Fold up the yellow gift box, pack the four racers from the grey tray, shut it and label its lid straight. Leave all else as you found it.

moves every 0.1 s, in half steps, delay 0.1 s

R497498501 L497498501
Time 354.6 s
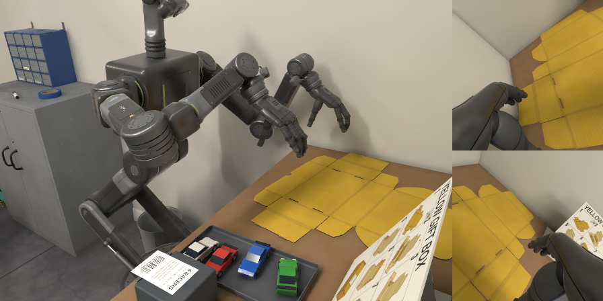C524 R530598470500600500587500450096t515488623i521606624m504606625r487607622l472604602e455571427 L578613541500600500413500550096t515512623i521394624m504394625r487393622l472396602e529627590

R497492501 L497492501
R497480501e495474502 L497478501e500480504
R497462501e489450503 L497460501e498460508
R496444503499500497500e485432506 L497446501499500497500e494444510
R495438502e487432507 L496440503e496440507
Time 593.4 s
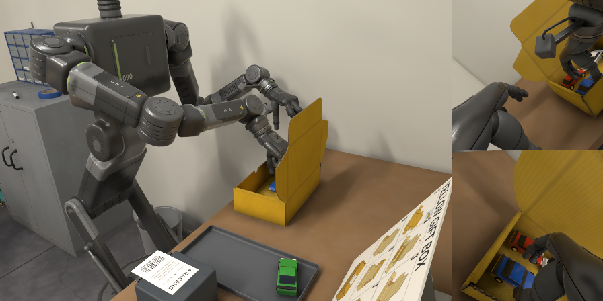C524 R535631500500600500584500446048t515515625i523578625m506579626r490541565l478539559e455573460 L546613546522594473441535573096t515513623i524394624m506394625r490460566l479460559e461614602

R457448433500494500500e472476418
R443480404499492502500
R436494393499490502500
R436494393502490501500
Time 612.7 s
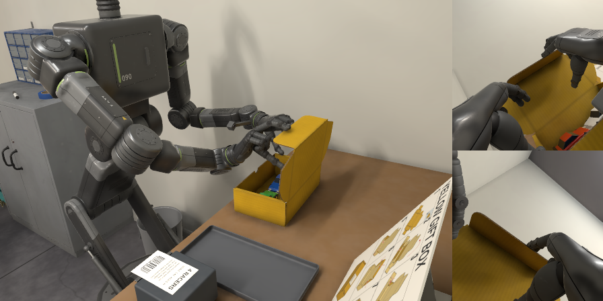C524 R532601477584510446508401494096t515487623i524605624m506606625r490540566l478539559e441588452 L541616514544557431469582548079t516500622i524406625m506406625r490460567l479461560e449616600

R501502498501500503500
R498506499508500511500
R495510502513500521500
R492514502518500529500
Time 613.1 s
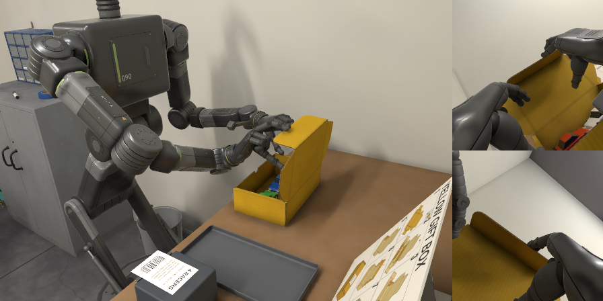C524 R532602477584512447510401493096t515487623i524607624m506606625r490540566l478539559e440588452 L541615514544557431469582548080t515501622i524406625m506406625r490460567l479461560e449616600

R492516502519500531500i500499500
R495518502519500531500
R496520500519500531500
R498522499519500531500m500499501
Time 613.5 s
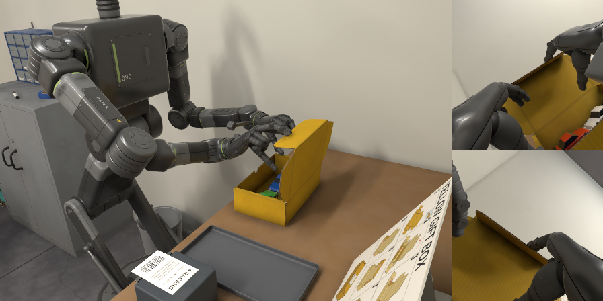C524 R530605478579533449528406482096t515487623i524606624m506607625r490540566l478539559e438588448 L541615514544557431470582548080t515501622i524406625m506406625r490460567l479461560e449616600

R501524498520500530500
R502520497514500519500m500498501
hold
hold
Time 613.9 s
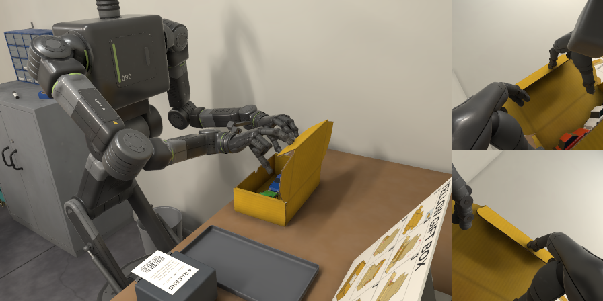C524 R530609478573551454543414472096t515487623i524605624m506608625r490540566l478539559e436588447 L541615514544557431470582548080t515501622i524406625m506406625r490460567l479461560e449616600

R501504498501500503500m500497500 Lt499514497
Rm500496500
Rm500496501
hold
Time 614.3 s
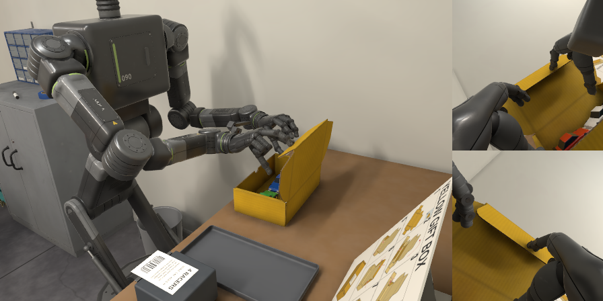C524 R530610478572552454544415472096t515487623i524605625m507608625r490540566l478539559e436589447 L541615514544557431470582548080t515501622i524406625m506406625r490460567l479461560e449616600

R497488501500500500500i500502499m500496501 Lt500514497
R487468507499500497500e505490491
R486446508e508482486
R495436502i501504498e510476485
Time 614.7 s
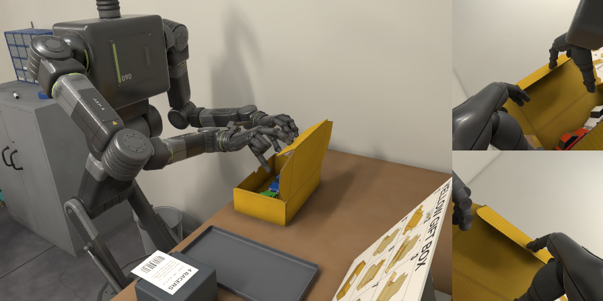C524 R529607479572551454543414472096t515487623i523604625m506606626r490540566l478539559e436588446 L541615514544557431469582548080t515501622i524406625m506406625r490460567l479461560e449616600

R507432495501500503500i501505497e511472483
R515434490503500504500i501506497m499500500e513470484
R511448492503500504500i500504498m500502500
R507470495i500502499 Lt500514497
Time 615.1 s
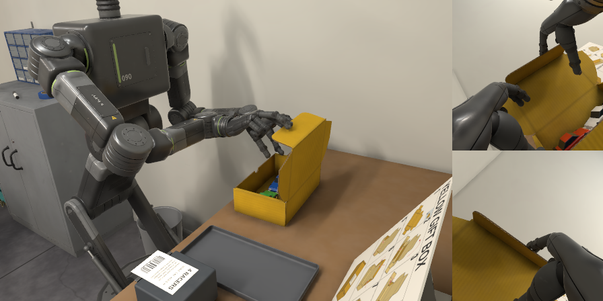C524 R529595479572552454544415472096t515487623i524604625m506604626r490540566l478539559e438583443 L541615514544557431469582548080t516501622i524406625m506406625r490460567l479461560e449616600

hold
R501498498i500502499
Ri500503499
hold
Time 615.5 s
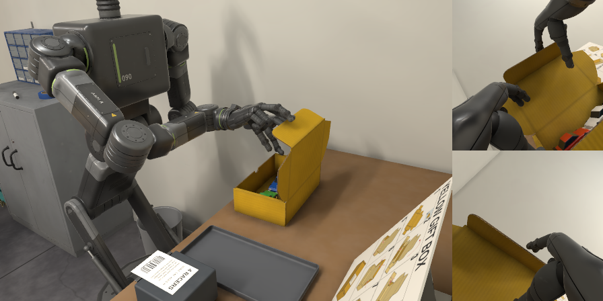C524 R530592478571553454545415471096t515487623i524602625m506606626r490540566l478539559e439581442 L541615514544557431469582548080t516501622i524406625m506406625r490460567l479461560e449616600

hold
R501500498
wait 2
R498500492t500501500i500499500 L500504500
R477498462501500503500t500506502i500494501m500494500 L504484500
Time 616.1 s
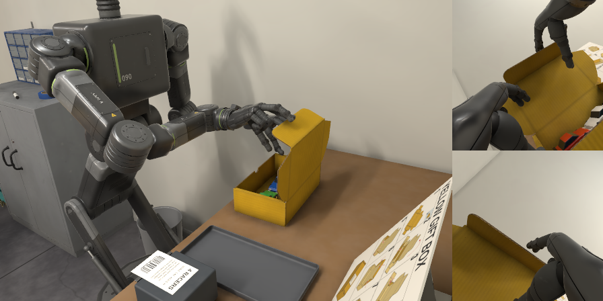C524 R530592478572553454545415471096t515487623i524604625m506606626r490540566l478539559e439581442 L541615514544557431469582548080t516501622i524406625m506406625r490460567l479461560e449616600

R455496429503500504500t500511501i500491500m500489499e449490435 L512460502t500514497
R438494406504500505500t500508501e429482417 L530440508t500509498
R437494403504498505500t500505500i500500498m500496500e420474417 L549434511t500496502
R451496402503488504500t500502500i500501499m500498500e411464414 L567436515t499490504
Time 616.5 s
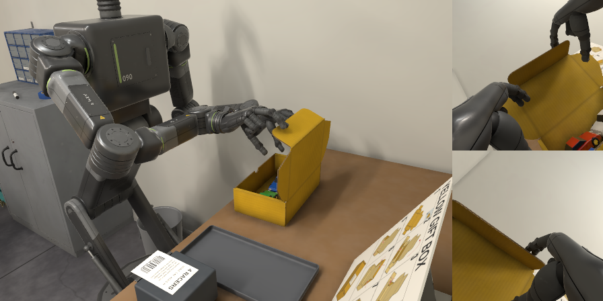C524 R523591468570555455546417470083t515497625i523593626m506596625r490540566l479539559e431580432 L543610515544557431469582548092t516513620i524406625m506406625r490460567l479461560e453616602

R468498402501476503500t500505500m500497500e402450413 L577442518t499490504
R488500411501466503500t500501500m500499500 L579446514t499493502
R502498423502462501500 L579448510
R512500433500460500500 L575458501
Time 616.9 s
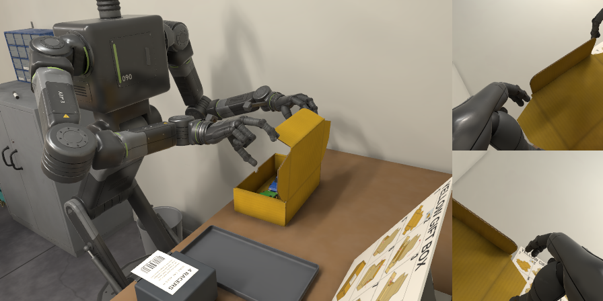C524 R516591451574557465552418476078t515501625i523595625m506594625r490540566l479539559e413572417 L557599518544557431470582549082t515502624i524406625m506406625r490460567l479461560e468613603

R516502438500462500500 L569472490
R531508440500468500500e470472481 L564488476
R547512444500474500500e498486495 L562498463
R561518452e527502508 L558506457
